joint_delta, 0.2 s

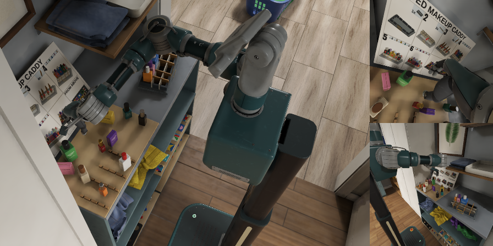R joints 79 18 -100 92 42 -84 104, 582 22 171, 0 0 -100, 93 -36 0, 50, tips 15 14 124, 24 79 125, 6 79 125, -10 40 66, -21 39 59. Torso joints 867. Base. Camera 42 571 1321, 15 -52 -84, -93 -36 6

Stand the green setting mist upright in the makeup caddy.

R471414505377495509499501t500501500i500500500m500499500r500500500l500500500 B500500500
